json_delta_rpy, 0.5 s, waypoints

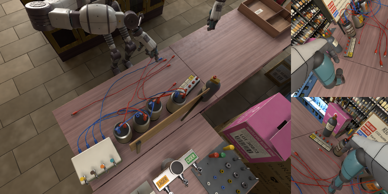R 695 -126 322, 0 -1 -100, 95 32 0, 85, tips 22 -14 152, 22 129 153, 8 54 93. L 738 385 323, 0 0 -100, -75 66 0, 11, tips 24 -36 133, 26 -80 135, 9 -55 93. Base. Camera 1218 -566 1184, -31 27 -91, 58 81 4

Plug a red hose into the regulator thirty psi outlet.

{"right": {"position": {"x": 15.6, "y": 10.3, "z": -3.7}, "rotation": {"roll": 0.3, "pitch": 0.1, "yaw": -0.5}, "grip": 0.62, "thumb": {"thumb_x": 0.0, "thumb_y": 6.7, "thumb_z": 1.1}, "index": {"index_x": 0.0, "index_y": -13.8, "index_z": 1.9}, "middle": {"middle_x": -0.1, "middle_y": -0.2, "middle_z": 0.0}}, "left": {"position": {"x": 0.0, "y": -0.1, "z": 0.0}, "thumb": {"thumb_x": 0.2, "thumb_y": 0.2, "thumb_z": -0.5}, "index": {"index_x": -0.1, "index_y": 0.1, "index_z": 0.0}, "middle": {"middle_x": -0.7, "middle_y": 0.0, "middle_z": -0.5}}}
